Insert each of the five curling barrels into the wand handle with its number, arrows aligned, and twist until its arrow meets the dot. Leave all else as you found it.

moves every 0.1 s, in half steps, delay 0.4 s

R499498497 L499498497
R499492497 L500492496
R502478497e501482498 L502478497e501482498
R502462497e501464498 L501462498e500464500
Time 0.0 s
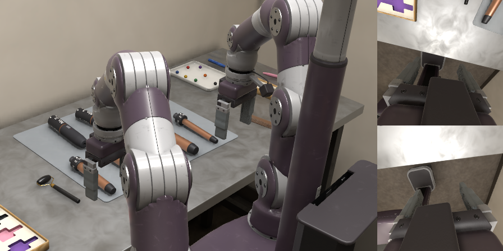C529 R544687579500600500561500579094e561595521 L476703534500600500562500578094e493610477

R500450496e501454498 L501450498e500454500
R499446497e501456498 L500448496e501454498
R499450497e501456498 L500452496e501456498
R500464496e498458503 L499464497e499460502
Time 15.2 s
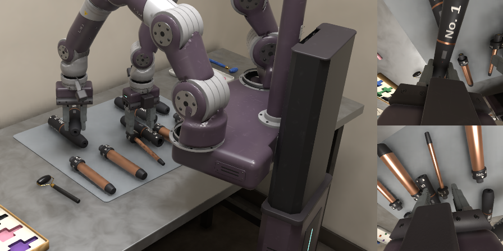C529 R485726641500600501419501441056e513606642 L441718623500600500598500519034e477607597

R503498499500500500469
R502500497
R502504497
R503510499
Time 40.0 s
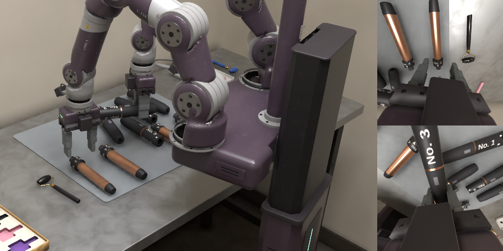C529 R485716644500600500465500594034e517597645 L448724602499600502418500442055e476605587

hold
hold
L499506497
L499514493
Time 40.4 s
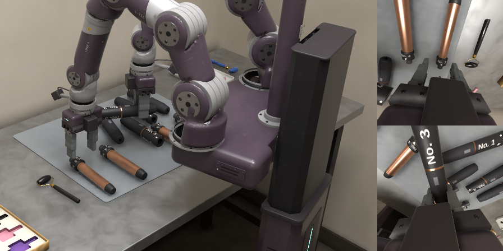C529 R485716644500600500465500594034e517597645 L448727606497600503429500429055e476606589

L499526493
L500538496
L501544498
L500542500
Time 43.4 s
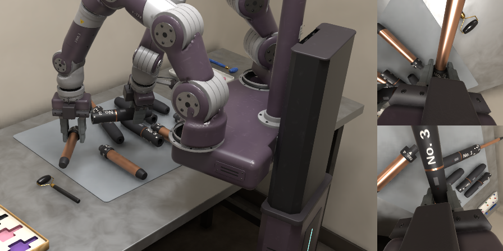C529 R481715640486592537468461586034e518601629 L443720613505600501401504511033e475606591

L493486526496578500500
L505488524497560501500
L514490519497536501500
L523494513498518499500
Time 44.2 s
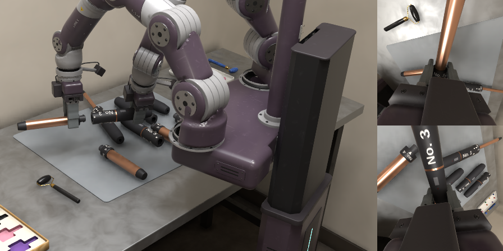C529 R482715640486592537468460586034e518601628 L440715623504599490463510592033e476609599

L508500502
L514502503
L511502504
L508500502
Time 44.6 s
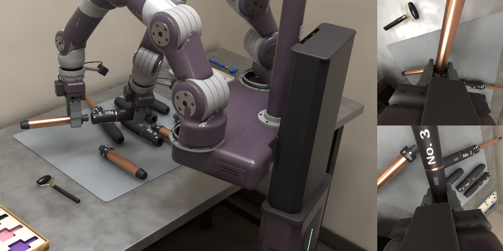C529 R482716640486592537468460586034e518601628 L441715624504599491464510593033e477608599

L504500500500502500500
hold
hold
hold
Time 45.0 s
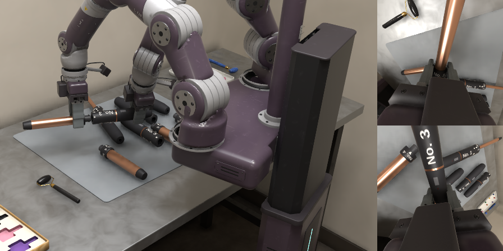C529 R482715640486592537468460586034e518601628 L443716624504599491464510593033e477608600

L504496500
L506496501
L510496503
L511498504
L511498504
L512496502
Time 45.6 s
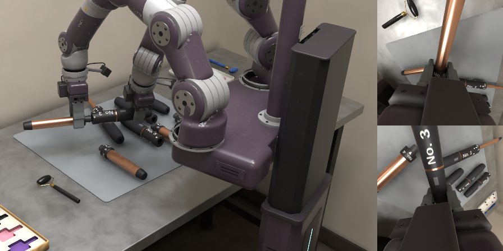C529 R482716640486592537468460586034e518601628 L443716624504599491465510593033e477608600

L510496503
hold
hold
hold
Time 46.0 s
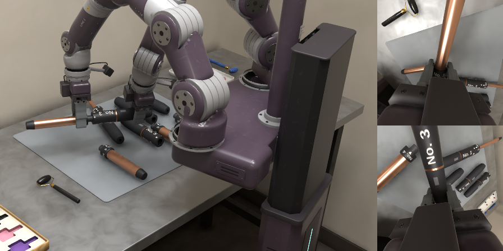C529 R482716640486592537468460586034e518601628 L445716625504599490465510593033e478608600

L506498501
L514498503
L516498504
L513498505
R503498499492500498500 L507498504507500504500
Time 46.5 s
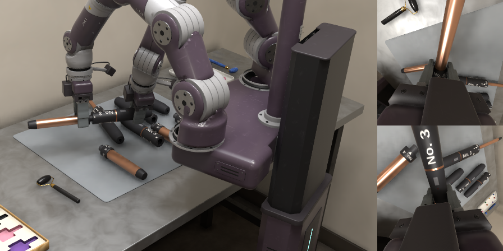C529 R482715640486592537468460586034e518601628 L446716626504599491465510593033e479607600

R501498498482500492500 L505498503518500508500
R502498497472500489500 L503496504528500511500
R503500495467502489500 L504496505533500511500
R500500496466502488500 L503494504534500512500
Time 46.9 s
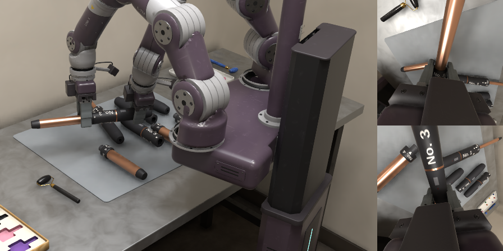C529 R482716640486592537468460586034e518601628 L448716626504599491465510593033e480607601

R499498497466502488500 L503494504534500512500
R499498497466502488500 L502494501533500511500
R499498497466504488500 L503496499531500510500
R499498497469504490500 L503496499528502511500
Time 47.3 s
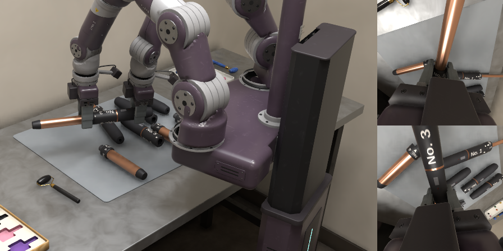C529 R483716639493598520465479591034e518598635 L448716627496599509465490593033e482603595

R499498497475504491500 L503496499522502510500
R498498499487504495500 L499496497513502505500
L495496497
hold
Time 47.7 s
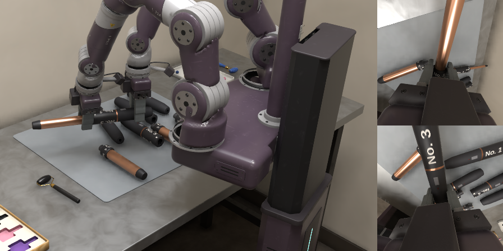C529 R483716639502600495463506593034e516598643 L448716628487593534466464587033e488605587

hold
hold
L501496498503502502522
hold
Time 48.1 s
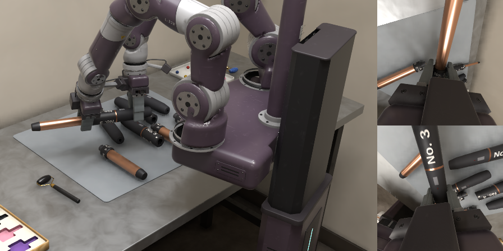C529 R482716638506599485463516592034e514600646 L447716628483589542467455583033e492609582

hold
R502496501
hold
R503496499498500503500 L502494501
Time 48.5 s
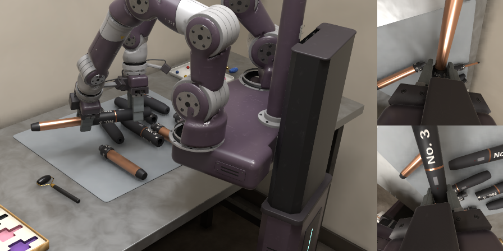C529 R482716638507599485464517592034e514600647 L447716627483589543468454583051e492609581

L501490498498502499500
R502498501499500502500 L498480492490500497500
L493466487483500493500
L489452482478504490500
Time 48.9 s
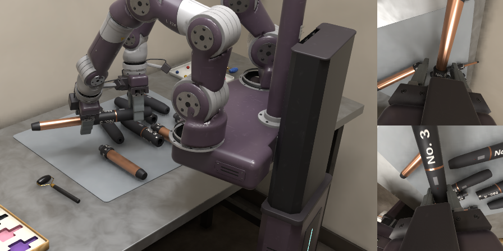C529 R482716638507598484465518592034e514600647 L446716627483588544468453583055e492609581

L487448474475508491500
R499496497499502502500 L487462458474524493500
R498496495499506502500 L489482446477544496500
R490498490502518501500 L491504433480566498500
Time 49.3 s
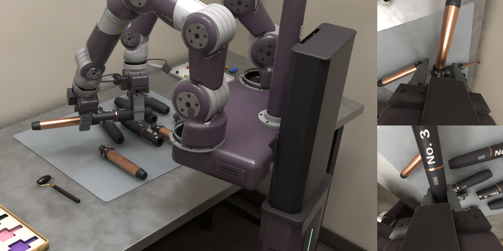C529 R482716638506598483465518592034e514600647 L445711626485591538468459585055e490603582

R478500483502534501500 L493518423484584500500
R466500474503548504500 L493526418486592501500
R460500469503558504500 L493528418487594502500
R459500468503564502500 L494528416488594505500
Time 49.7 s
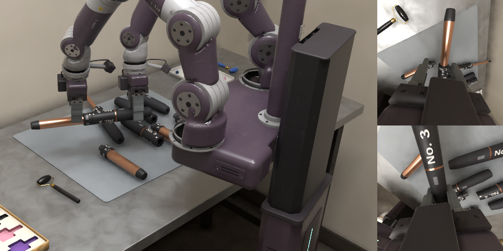C529 R482716638506598483467518593034e514600647 L443704618495597524482476595055e486596582

R457500467503566502500 L492528415489596508500
R455500466503566504500 L491528417490596510500
R457502467503566502500 L492526420491592511500
R456502468502566501500 L493522430493582512500
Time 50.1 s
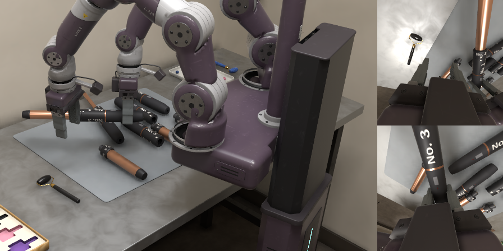C529 R475716633500599485500515599034e512602644 L440709601506599513543485589055e480599578

R456502468502566501500 L496518441494570510500
R459502468503564499500 L499512461496548507500
R458502472504562500500 L500506479498526503500
R452504492505556498500
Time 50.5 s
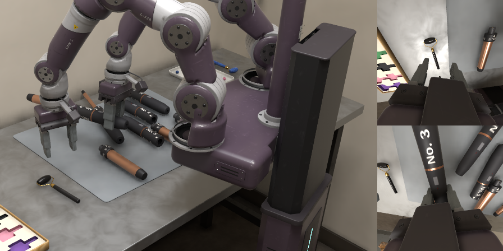C529 R466717626495599489548512587034e509605638 L438715584505600503591494542055e476602573

R448508515505548496500 L501498498
R446514539505534491500 L502498501
R450522552505522491500
R467528543503510495500
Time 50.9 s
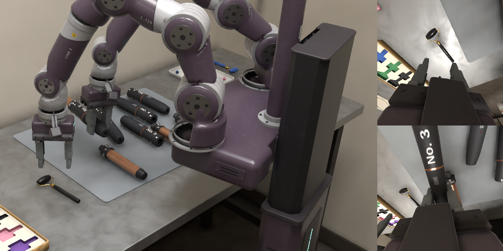C529 R456718619492600494584509554034e506610632 L437718575500600500600500506055e475603569

R485534526504504497500
R497540510
R503546502
R504548500
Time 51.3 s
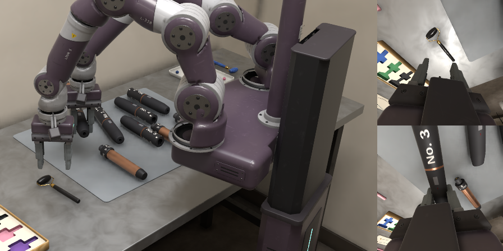C529 R444722625498600498596502529034e498621635 L437718575500600500600500505055e475603569

R503544502
R503534502
R502524501
hold
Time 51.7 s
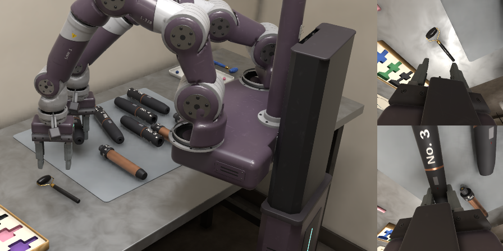C529 R442731629500600500596500527034e494629636 L437718575500600500600500505055e475603569

R504502500
hold
hold
R503500499498500499522
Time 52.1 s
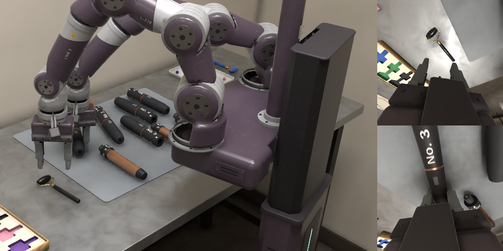C529 R442739629500600500596500527034e493635636 L437718575500600500600500505055e475603569

hold
hold
R503498502
hold
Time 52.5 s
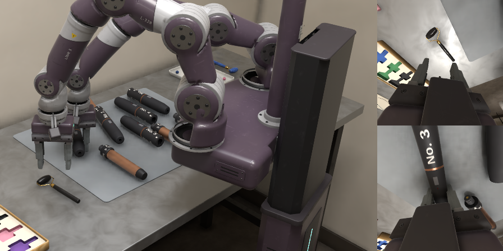C529 R442739629499600501596500527037e493635635 L437718575500600500600500505055e475603569

R502498501
R502488501 L508498507500506500500
R502470501 L519500515500516500500
R507448508500496500500 L539502533500532500500
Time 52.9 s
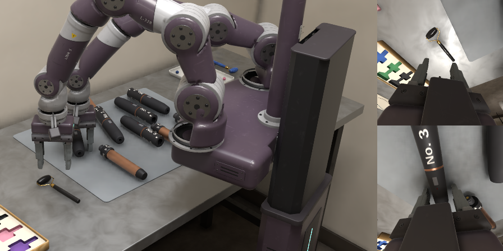C529 R442740629500600500596500528056e492635636 L437718575500600500600500505055e475603569

R514428519500488500500 L561502555500552500500
R528430543500474500500 L579504572500566500500
R543452570498456499500 L589506582502576501500
R557472591499444497500 L594508587502582501500
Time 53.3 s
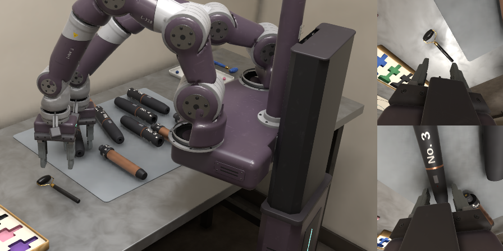C529 R442736629500600500596500528056e493633636 L439719577500600500600500497055e476603570

R563484604501436498500 L593508588501584498500
R567488609501432498500 L595508588501584498500
R567488609500432500500 L594508587503582499500
R567488611500432500500 L596508586502582497500
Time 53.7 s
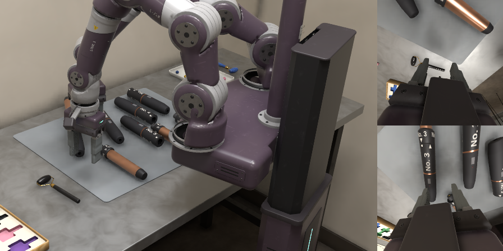C529 R449724640499600499587501550056e498620641 L455720592499600499586500450055e483601579

R567490609501432498500 L595508588502584497500
R568490611501430498500 L595510588502584497500
R569490610501430498500 L594510587502582497500
R566490608503432499500 L594510587502582497500
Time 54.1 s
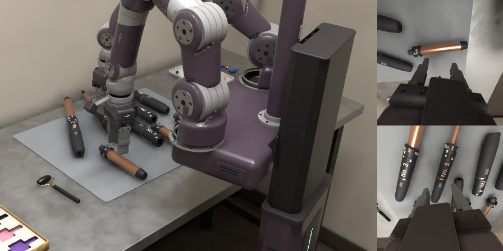C529 R462722663499600499553501585056e504611654 L475722610499600499542500409055e493600591

R563490604503434499500 L595508588504582497500
R557492591501442498500 L586508580504574497500
R544494568501456498500 L571506565502562497500
R527494542503472499500 L549504543502544497500
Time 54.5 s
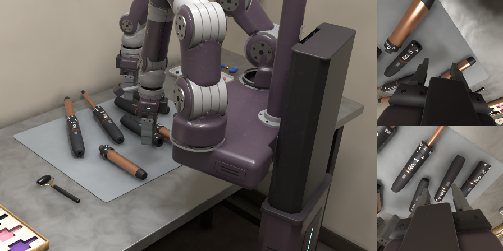C529 R476720686499600499506501600056e512607669 L494725629499600498482498402055e504603603

R511496518 L525500521502524497500
R503498502 L509500508
hold
hold
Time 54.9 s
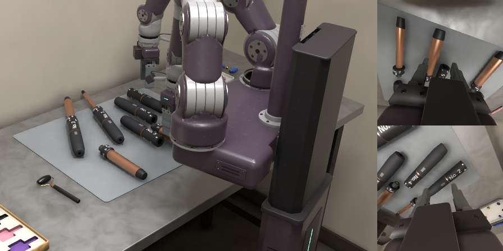C529 R486718703500600499469501595056e519606680 L511726644499600499437499422055e515607613

hold
L501498498
hold
R498498495 L500498496
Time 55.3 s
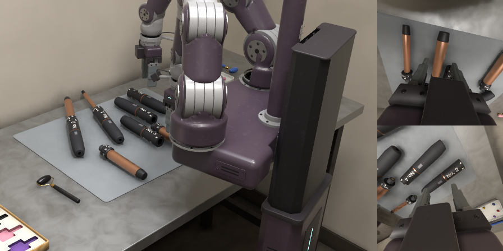C529 R487718705500600500466500594056e520606681 L513727646500600499432500427055e517608614

hold
L500498496
hold
hold
